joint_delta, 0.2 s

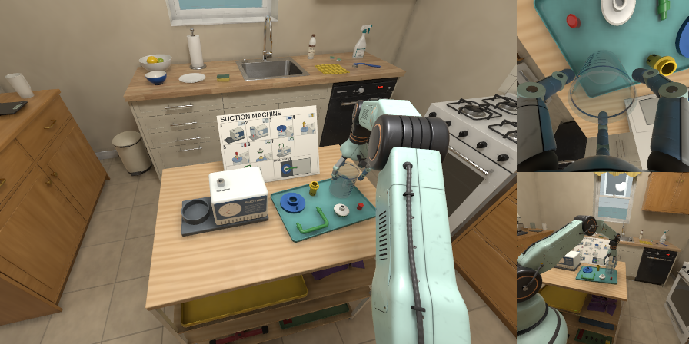R joints 35 52 57 3 66 -73, 535 -373 110, 0 0 -100, 80 60 0, 94, tips 0 -54 147, 48 28 147, -48 28 147. Torso joints 305. Base. Camera 48 180 704, 69 -27 -67, -36 -93 0

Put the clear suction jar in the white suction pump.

R500500500500500500485t500503500i490494500m510494500 B500500500
